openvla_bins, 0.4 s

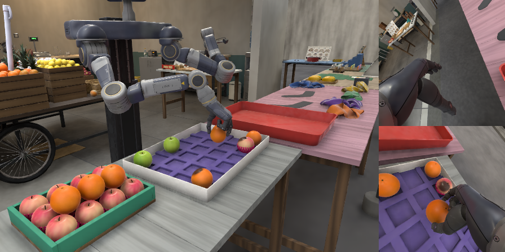R 119 25 1082, -11 90 42, 99 15 -5, 39, tips 14 10 124, 15 84 125, 6 44 67, -10 40 60, -21 39 54. L 158 -367 1703, 1 95 31, -32 29 -90, 96, tips 15 12 123, 21 -106 124, 4 -106 125, -13 -107 122, -28 -104 102. Base. Camera 1257, -1 -95 -31

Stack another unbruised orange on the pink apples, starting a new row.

60 125 63 122 169 139 63 128 128 128 128 128 128 128 128 127 128 129 127 128 128 127 128 128 128 128 128 128 255 128 128 128 128 128 128 128 128 128 128 128 128 128 128 128 128 128 128
